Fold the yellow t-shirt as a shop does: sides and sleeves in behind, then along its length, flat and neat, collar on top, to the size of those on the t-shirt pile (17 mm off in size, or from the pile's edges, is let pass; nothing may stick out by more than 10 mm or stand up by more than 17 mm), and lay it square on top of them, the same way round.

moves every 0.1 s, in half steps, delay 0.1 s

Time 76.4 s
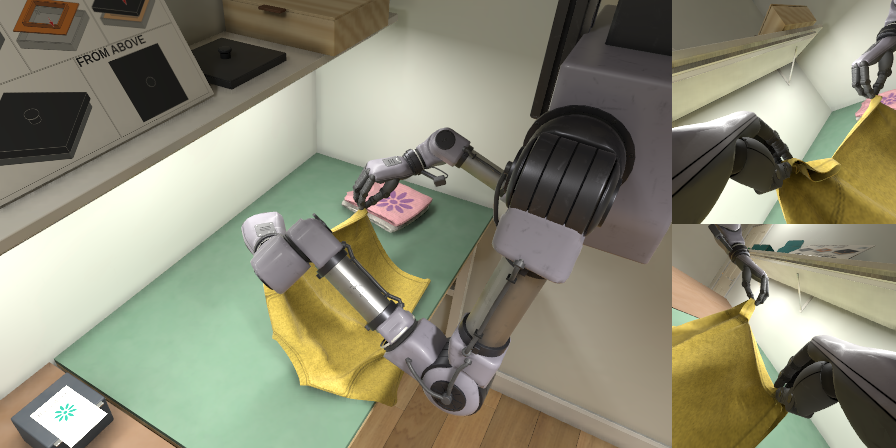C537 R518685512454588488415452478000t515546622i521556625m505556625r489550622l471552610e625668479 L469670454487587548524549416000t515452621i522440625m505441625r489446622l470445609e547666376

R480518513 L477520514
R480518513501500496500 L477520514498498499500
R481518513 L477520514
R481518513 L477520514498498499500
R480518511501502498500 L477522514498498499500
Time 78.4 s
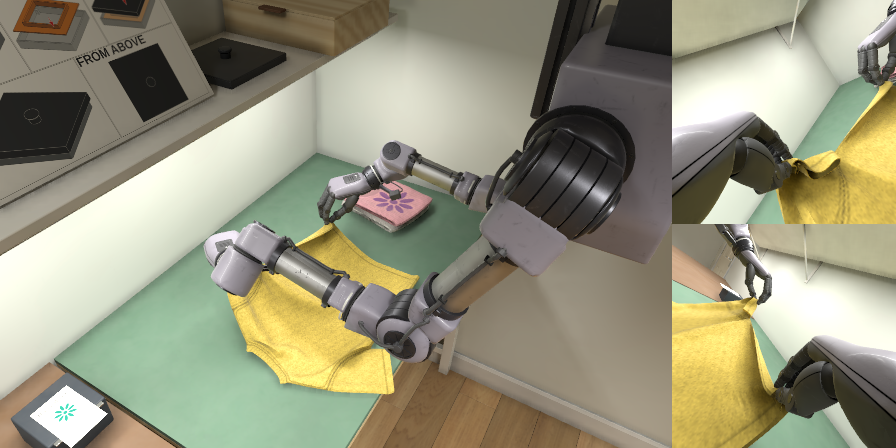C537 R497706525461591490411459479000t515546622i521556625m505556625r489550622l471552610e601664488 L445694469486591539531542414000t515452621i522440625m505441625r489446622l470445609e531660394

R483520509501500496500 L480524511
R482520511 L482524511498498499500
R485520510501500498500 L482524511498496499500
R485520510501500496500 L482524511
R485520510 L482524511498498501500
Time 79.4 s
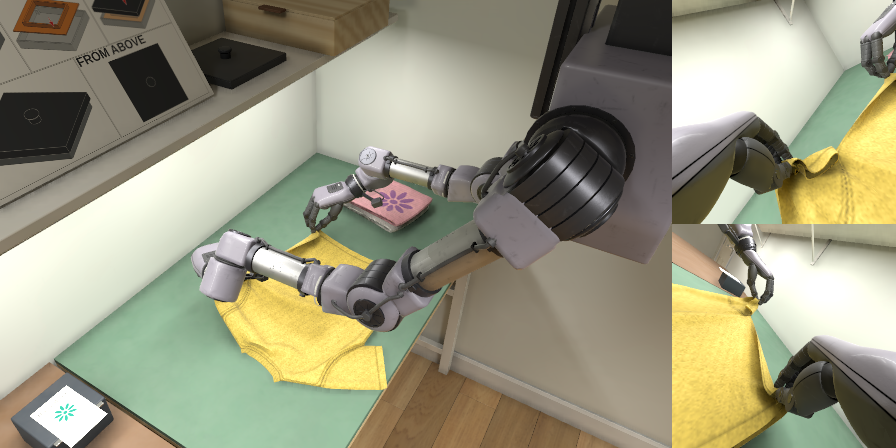C537 R488717530465593492409464478000t515546622i521556625m505556625r489550622l471552610e588658495 L435708475486592536534539414000t515452621i522440625m505441625r489446622l470445609e519651403

R490516505501500498500 L488518507498498499500
R492512506 L492514506
R494508505 L494508505
R497504503501502498500 L495504503
L498504499
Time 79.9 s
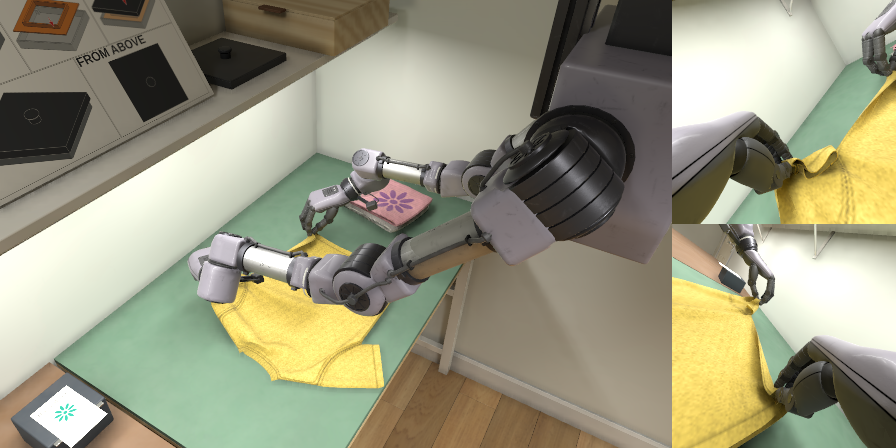C537 R486721532467594492409466478000t515546622i521556625m505556625r489550622l471552610e583655497 L432712476486593535535538414000t515452621i522440625m505441625r489446622l470445609e513645406

R498500499500500500500
R500500500
hold
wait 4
L500498500
L502496499498498499500
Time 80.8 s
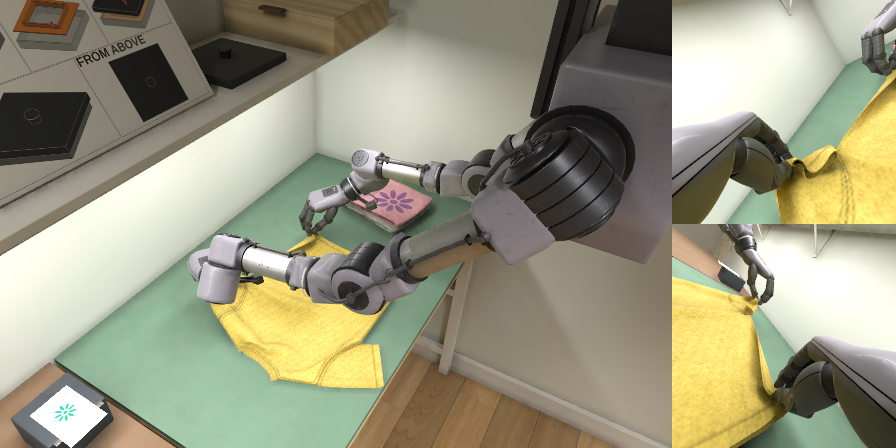C537 R486721531467594492409466478000t515546622i521556625m505556625r489550622l471552610e583655497 L432712476486593535535538414000t515452621i522440625m505442625r489446622l470445609e513645406

R502498499501500498500 L507494498
R502498499501500496500 L509494497496500499500
R503498497501500496500 L512490493494500498500
R503496497501500496500 L515486492i499517494
R505496497501500496500 L522488490495498496500
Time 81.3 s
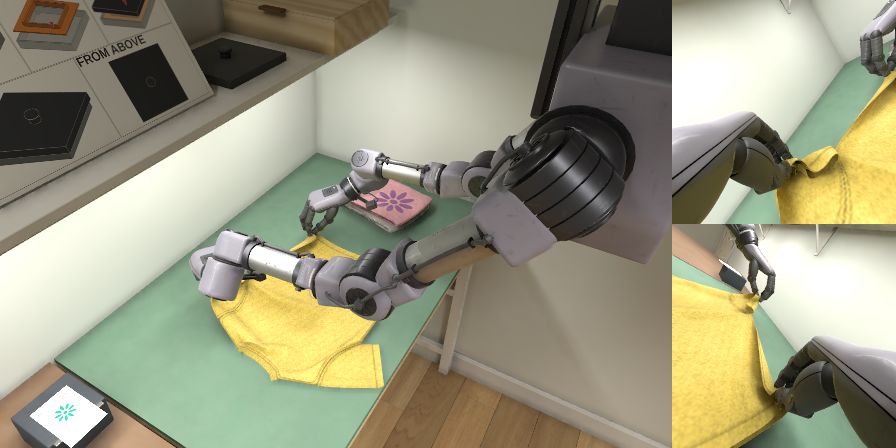C537 R486721531468595493408468478000t515546622i521556625m505556625r489550622l471552610e583655496 L434710475486594532536535414000t515452621i522440625m505442625r489446622l470445609e517649405

R505496497501500496500 L522488488493498496500
R503496497502500494500 L520486489494498498500t504481490m500507497r500501500l500501500
R504496495502500494500 L520490487494500498500
R506498493501500496500 L522494488495500496500
R507500496501500496500 L522494488495498496500
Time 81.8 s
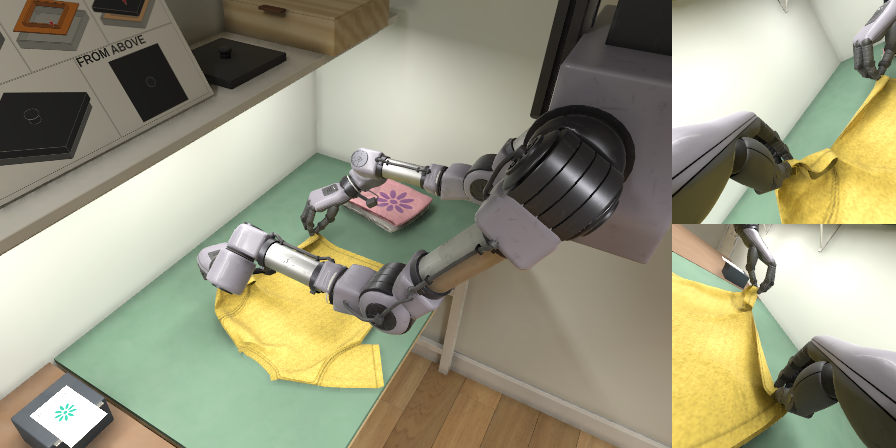C537 R488719530473596494407472478000t515546622i521556625m505556625r489550622l471552610e584656494 L440707472488596527538530412000t515453621i522441626m505442624r489447622l470445609e525654403

R505498497502500494500 L525496487494498498500
R506498495502500494500 L523496486496500499500
R506500495502500494500 L523496486496500499500
R507500496501500496500 L525498485495498496500
R507498496501500496500 L525498487
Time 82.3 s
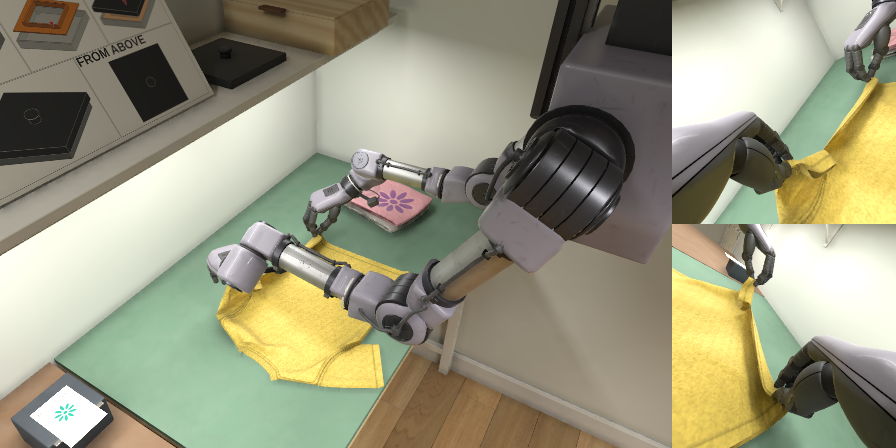C537 R490719529477597495405477477000t515546622i521556625m505556625r489550622l471552610e584657492 L446706468490597523540525412000t515453621i522441626m505442624r489447622l470446609e531658401

R506500493500500494500 L523498486496500499500
R506500493 L523498486494500498500
R506498495501500496500 L522498488
R507500496502500494500 L524502488497500497500
R506502495 L523504486495500496500
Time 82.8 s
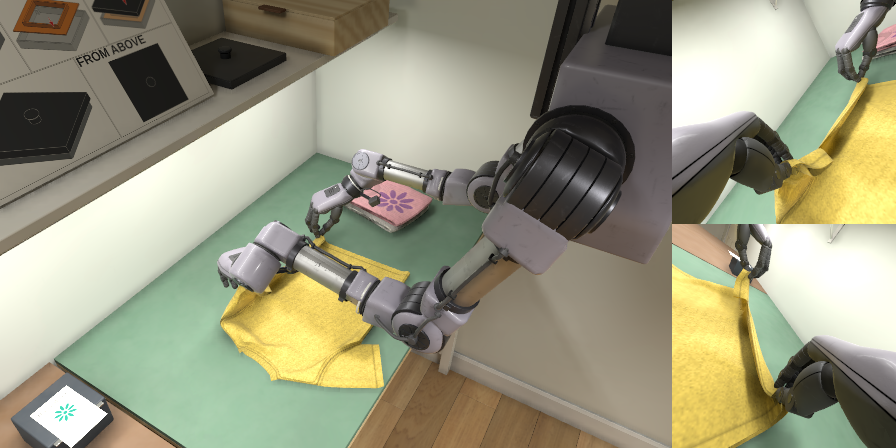C537 R492719528481598495405481477000t515546622i521556625m505556625r489550622l471552610e585658490 L453705464491598519541521411000t515453621i522441626m505442624r489447622l470446609e538661400

R505502497501500496500 L523506486494498498500
R507502498502500494500 L525508487496498499500
R507504496 L522512488497500497500
R507504496501500496500 L522514488497500497500
R507504496501500496500 L522514490496498499500
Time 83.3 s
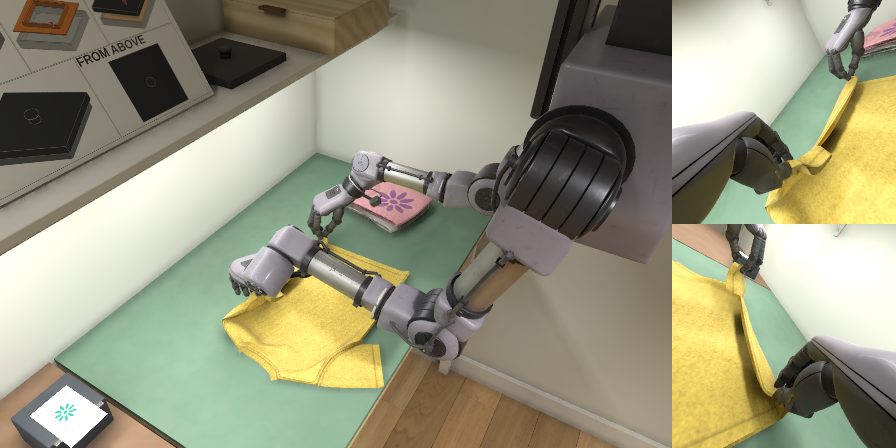C537 R494720527486599496404485477000t515546622i521556625m505556625r489550622l471552610e585658489 L460708460493599515542516411000t515453621i522441626m505442624r489447622l470446609e545663398

R507506496501500496500 L522516488494498498500
R507506496501500496500 L520516489
R506504495501500496500 L518516489496500499500t504480490
R506504495501500496500 L518516489496500499500
R503506497501500496500 L517516491497500497500i499517493
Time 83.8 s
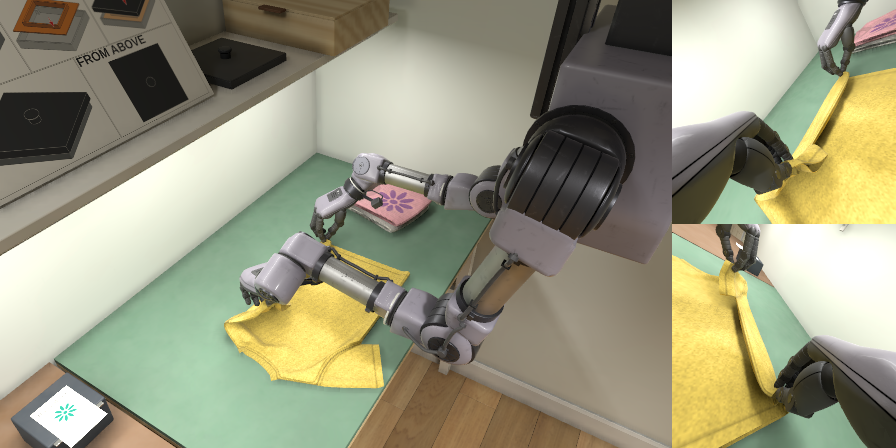C537 R495721526489599497403488477000t515546622i521556625m505556625r489550622l471552610e586659487 L465711457494599511543513411000t515453621i522441626m505442624r489447622l470446609e549664397

R502506499501500496500 L517518491497500497500
R503506497501500496500 L515518492
R505506497501500496500 L515520492498500499500
R505508497501500496500 L515522492496500499500
R504508499501500496500 L515526492
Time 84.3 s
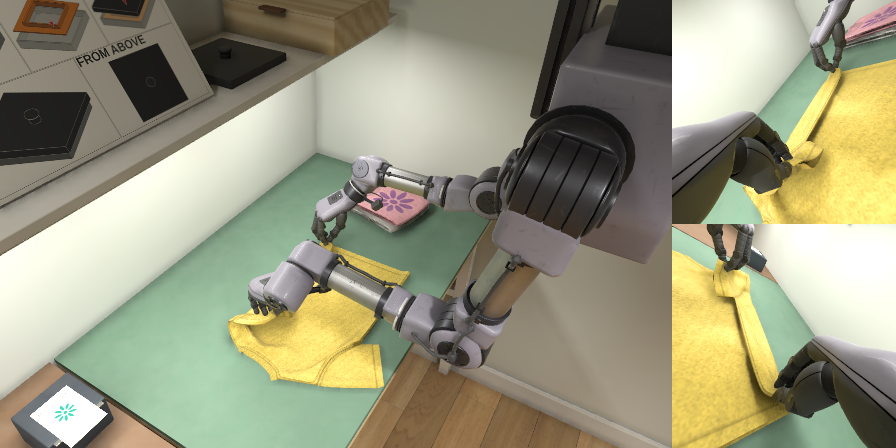C537 R497723525492600498403492477000t515546622i521556625m505556625r489550622l471552610e585659486 L469716454496600509543510410000t515453621i522441626m505442625r489447622l470446609e553665396

R502508499501500496500 L512524493498500499500
R502508499501500496500 L512522493
R502508499 L510522495498500499500
R504506499501500498500 L509520497
R502506499501500498500 L507516498498500499500
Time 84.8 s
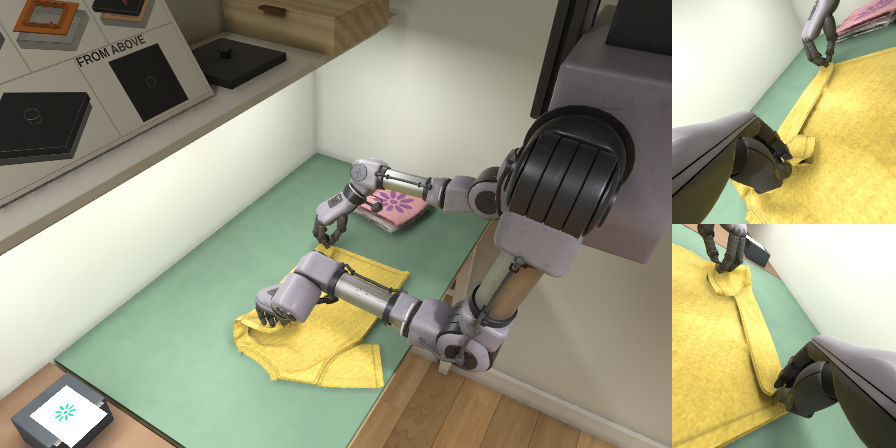C537 R498725524495600499403495477000t515546622i521556625m505556625r489550622l471552610e585659486 L473722453497600507543508410000t515453621i522441626m505442625r489447622l470446609e555666394

L503510497
R500502500 L501506498
hold
hold
hold
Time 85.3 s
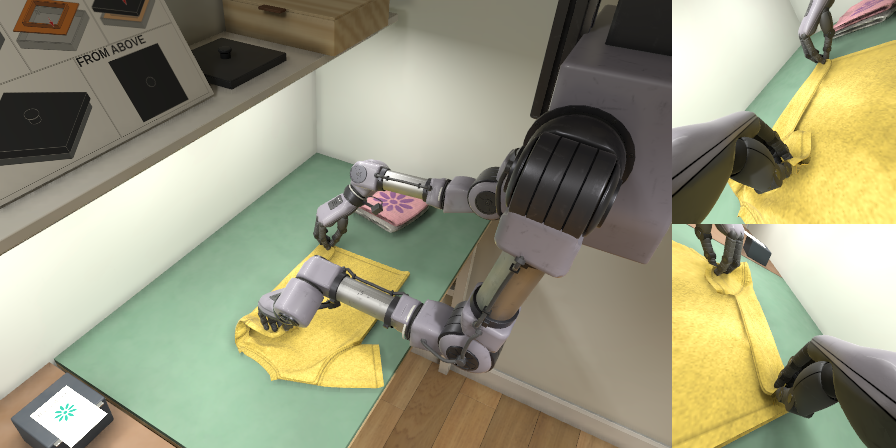C537 R498726524496600499403496477000t515546622i521556625m505556625r489550622l471552610e585659486 L474725452497600506543507410000t515453621i522441626m505442625r489447622l470446609e556666394

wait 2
R502502499501500498500 L502502499499498498500
L503504497
R503504497 L504506495498496499500
R505506497501500498500 L504506493496496499500
R505506497 L504506493496496499500
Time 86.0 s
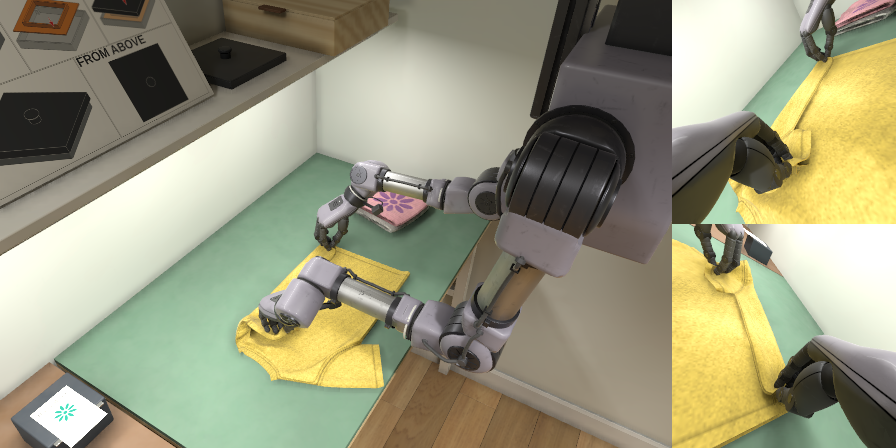C537 R499727524497600499403497477000t515546622i521556625m505556625r489550622l471552610e585659486 L474726451498600505546505411000t515453621i522441626m505442625r489447622l470446609e557666394

R505504497501500498500 L502506494496496499500
R505504497 L504506495497494497500
R503504497 L504506495
L503504497498498499500
hold
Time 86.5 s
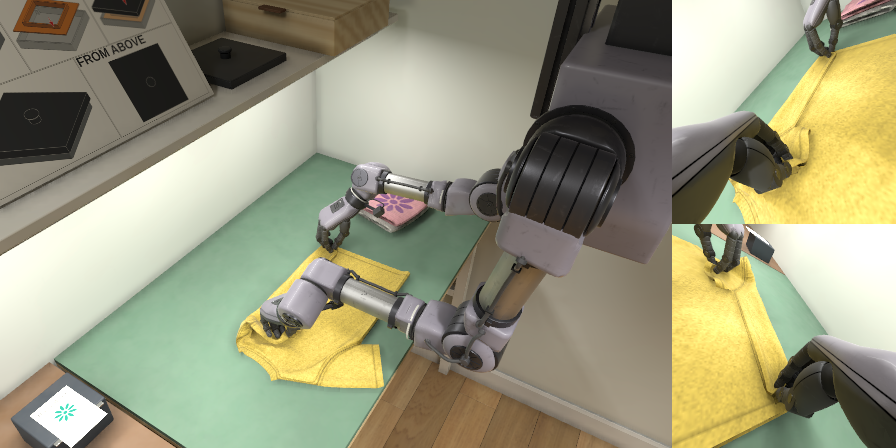C537 R500728523498600500403498477000t514546622i521556625m505556625r489550622l471552610e585659485 L475728450499600502549502413000t515453621i522441626m505442625r489447622l470446609e558666395

R502500501
hold
hold
R504502501 L501502496
R508502502t503514493i499488495m500494497r500502500l500501500 L504502493t503487494i499513495m500505498r500499500l500499500
R508502500t501498500i500497498m500500499r499507500l499507500 L504502493t501503500i500504498m500500499r499494500l499494500
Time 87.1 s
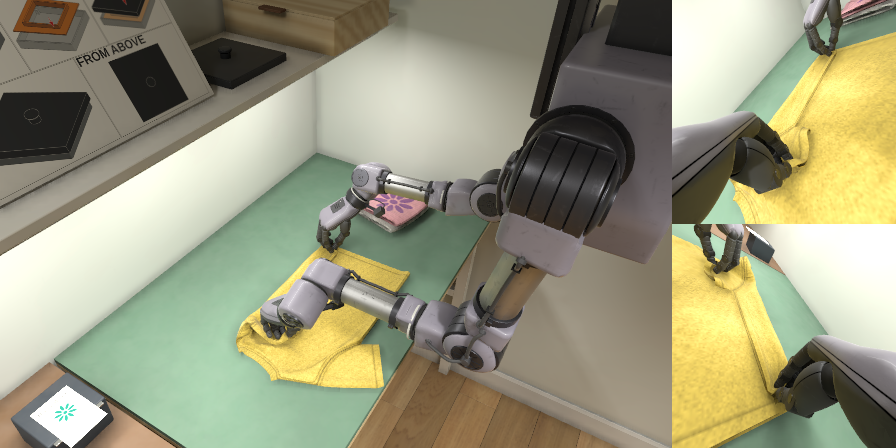C537 R500728523498600500403498477000t514546622i521556625m505556625r489550622l471552610e586659485 L475728449499600502549502413000t515453621i522441626m505442625r489447622l470446609e558666394

R506502500t501491502i500500499m500501500l499504500 L504502495t500511503i500502500m500500501r500495500l499495500
R504500501t501486503i500504500m500505500r499507500l498507500 L502500494t500516503i500497500m500496501r499492500l499494500
R504500501i500503501m500503501l499504500 L504500495t501514503i500498500m500498501r500497500
R504500501t500491502i501506501m500505501r500506500l499505500 L503500497t500510501i500495500m500496500r500495500l499495500
R504500501t500498500i500502500m500501500r500503500 L501500496t500501500i500499500m500499500r500499500l500499500
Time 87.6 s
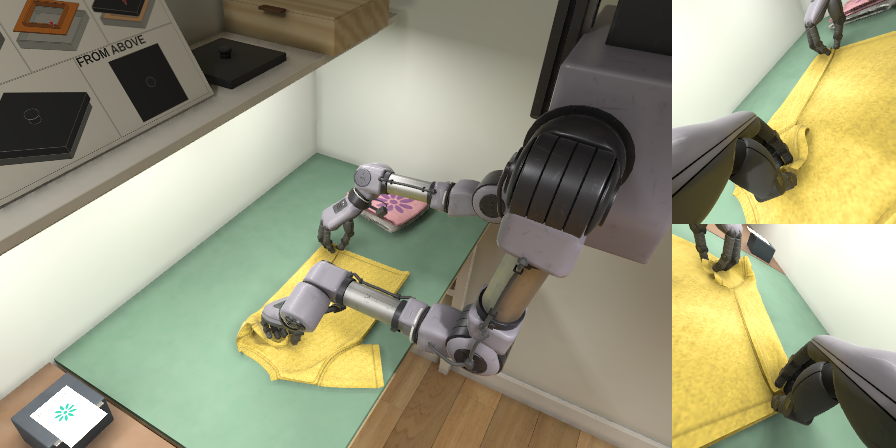C537 R502728523498600500403498477011t515534624i522560626m505560625r488559622l469560610e587660485 L477728448499600502549502413014t515468625i522439625m505439625r488439622l469439609e559666393

R504500501t500496500i500504500m500504500r500505500l499505500 L501500496t500502500i500496500m500497500r500496500l499496500
R504500501t500500499i500501500m500501500r500501500l500501500 L502500494t500499500i500499500m500499500r500499500l500499500
R506500502t500497500i500503500m500504500r500504500l499504500 L504500495t500504500i500496500m500496500r500495500l499495500
Rt500499500i500501500m500501500r500501500l500501500 Lt500501500i500499500m500499500r500499500l500499500
R504500501t500496500i500504500m500504500r500504500l499505500 L503500497t500504500i500496500m500496500r500496500l499496500
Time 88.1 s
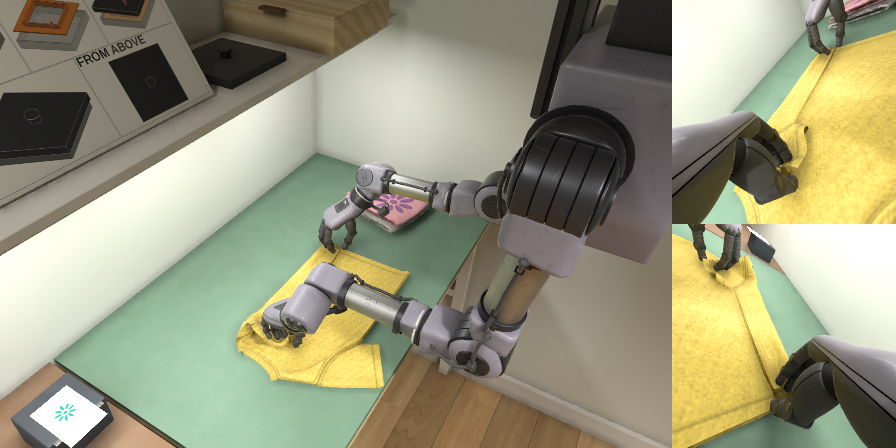C537 R503728524498600500403498477019t515530624i522564625m505564625r488564622l468565610e588660485 L477728447499600502549502413021t515471625i522435625m505435625r488435622l468434609e560667392

R504500501t500498500i500501500m500501500r500501500l500501500 L502500494t500501500i500499500m500499500r500499500l500499500
R506500502t500495500i500504500m500504500r500504500l499504500 L504502495t500504500i500496500m500496500r500496500l499496500
Rt500493500i501507500m500506500r499507500l499506500 L503502497t500507500i501494500m500494500r499494500l499494500
R502500501t500492500i501508500m500508500r499508500l498508500 L501500498t500510500i501491500m500490500r499491500l498491500
hold
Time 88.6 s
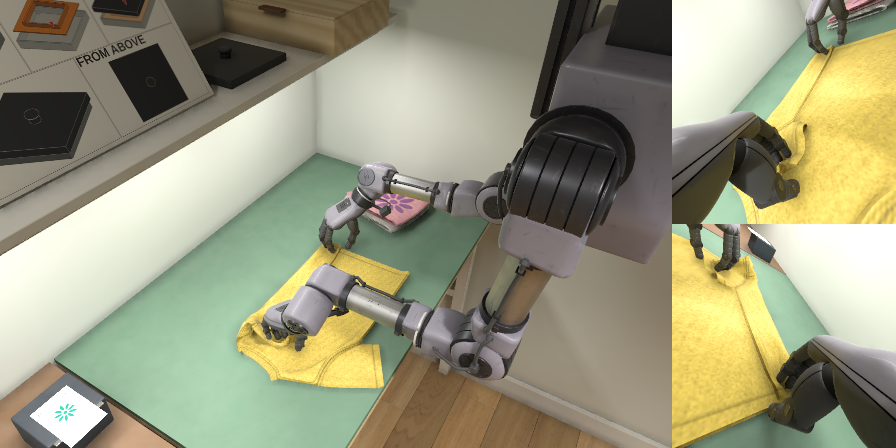C537 R504728524498600500403498477034t515522624i523571625m505571625r487572622l467572610e589661485 L478728445499600502549502413036t515478625i523428625m505428625r487427622l466427609e560667391

R501496498 L500494500m500496500
R500490500499500502500 L500490500502500501500
R500486500 L500484500504500501500
R502480501499500504500 L501480498504500501500
R500474500498500506500 L500474500503500503500
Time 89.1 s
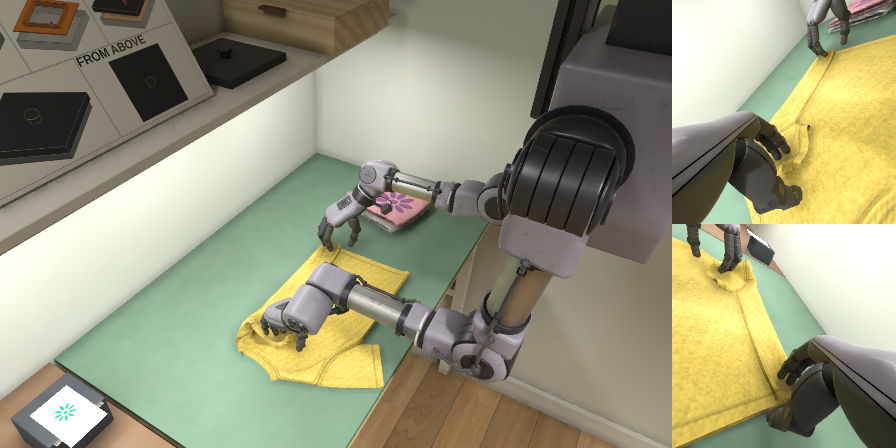C537 R504725524497600499403496476040t515520624i523574625m505574625r487574622l466575610e590661484 L478725445499600504549504413044t515483624i523424626m505423626r487423622l466423609e561667390

R500470500498500506500 L502472501505500504500
R500468500498500506500 L502468501505500504500
R502470501498500506500 L501468498506500502500
R502476501498500506500 L500474500506500502500
R500480500 L500480500
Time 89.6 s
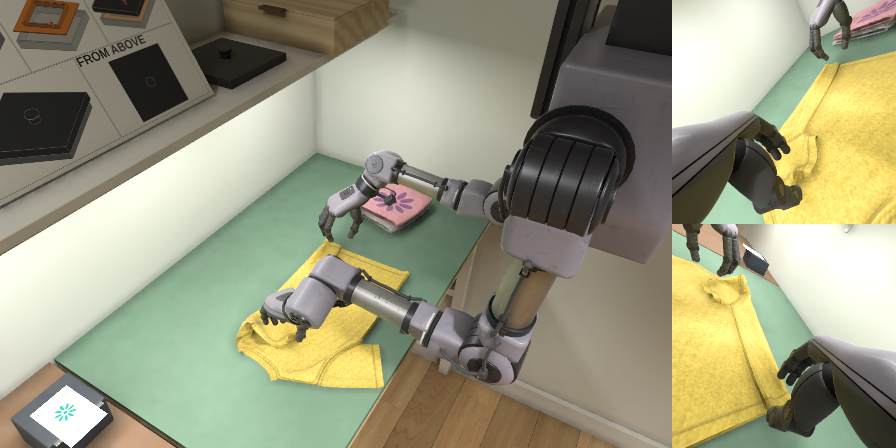C537 R504717524491600498403491477040t515520624i523574625m505574625r487574622l466575610e593663484 L478717445496600508549509413045t515483625i523424626m505423626r487423622l466423609e564667389

R500488500499500502500 L500490500502500501500
hold
hold
hold
L499500502t500499500i500501500m500502500r500501500l500501500
L499500504t500498500i500502500r500502500l500502500
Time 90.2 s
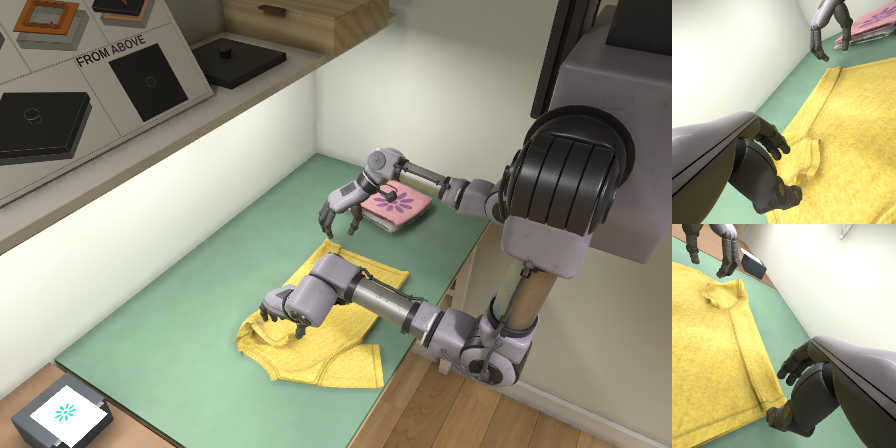C537 R504715524490599498403490477040t515520624i523574625m505574625r487574622l466575610e594663484 L478716445495599509549510413044t515483624i523424626m505423626r487423622l466423609e564667389

L497500510t500494500
L495500515t500498500m500502500
L494500521498502499500t500498500i500502500r500502500l500502500
L493502525t501494499i500505499m500503499r500503500l501503500
R500500500 L492502527t501500500i500501500m500501500
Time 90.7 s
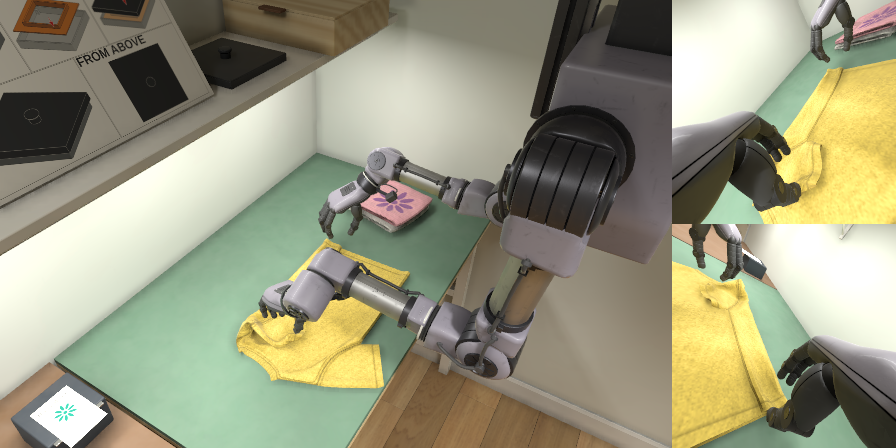C537 R504716524490599498403490477040t515520624i523574625m505574625r487574622l466575610e594663484 L477716449496600508548509413038t515479624i523426625m505427625r487426622l466426609e563667392

L492502527t500496500i500502500m500502500r500503500l501503500
L490504526498502501500t500501500m500501500r500501500l500501500
L489504524t500498500r500502500l500502500
L489504522498500499500t500493498i500504499m500502499
L490506520t500499500i500503500m500503500r500502500l500502500
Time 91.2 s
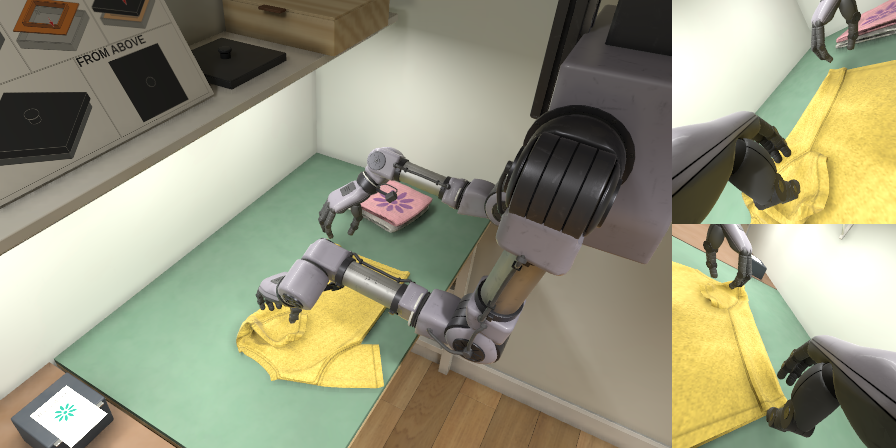C537 R504715524490599498403490477040t515520624i523574625m505574625r487574622l466575610e594663484 L474717456496600507547508412032t515476624i523429625m505429625r487429622l467429609e559665398

L489506517498500499500t500498500i500501500m500501500
L487508515t500495499i500503500m500501500r500502500l500502500
L483512514498500499500t500500501i500501500m500501500r500502500
L484518512t500499500m500501500r500503500l501503500
L484522512498500499500t500494499i500504499m500503500r500502500l500502500
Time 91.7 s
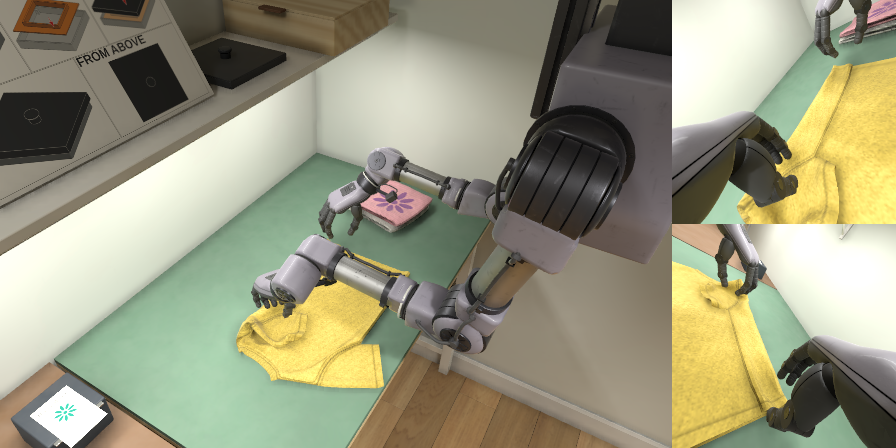C537 R504716524490599498403490477040t515520624i523574625m505574625r487574622l466575610e594663483 L470720461497600505548506412025t515472624i522433625m505431625r487433622l467432609e553664402

L485524510497500497500t500500501i500502500m500502500l500502500
L486522511t500501500i500499500m500499500r500501500
L489518507498500499500t500497499i500501500m500501500
L493512504t500501500i500498500m500499500
L494508500498500499500t500497500i500501500m500501500
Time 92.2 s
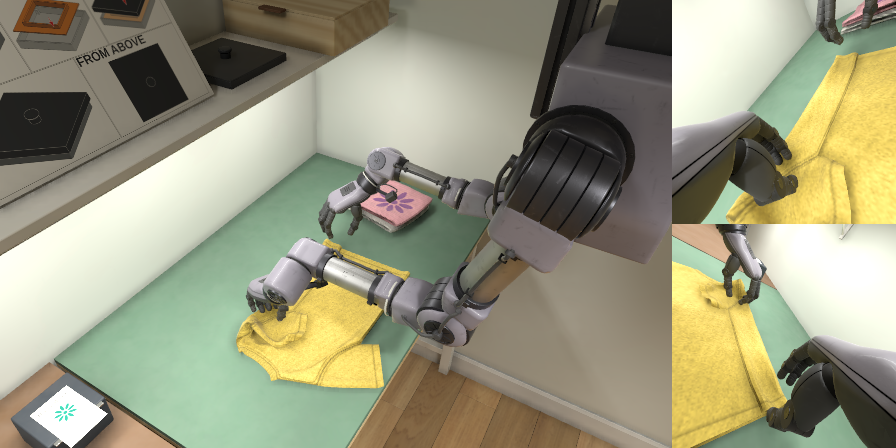C537 R504716524490599498403490477040t515520624i523574625m505574625r487574622l466575610e594663484 L467725463498600503547504412020t515468623i522434625m505433625r488434622l468433609e548662404

L491504495498498499500t500495499i500503500m500501500
L489502488t501491497i500505499m500502499r500504500l501504500
L487502481498496499500t500504501i500500501m500502501r500499500l500501500
L485500479i500498501m500501501r500499500l500499500
L485500481500496500500
